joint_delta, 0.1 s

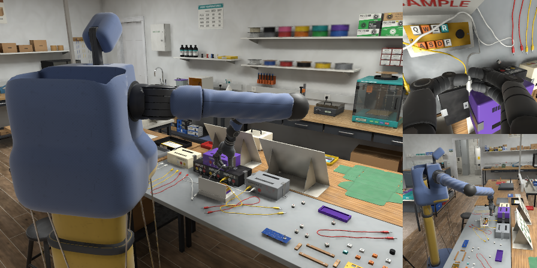R joints 80 71 -100 114 -54 -6 75, 664 -402 135, 20 27 -94, 57 75 34, 2, tips 0 -15 158, 15 5 160, -15 14 160. Torso joints 904. Base. Camera -1071 -641 890, 93 19 -30, 20 -98 -1

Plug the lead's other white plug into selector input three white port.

R455492483465563499443498t500503498i500498499m500497498 B500500500
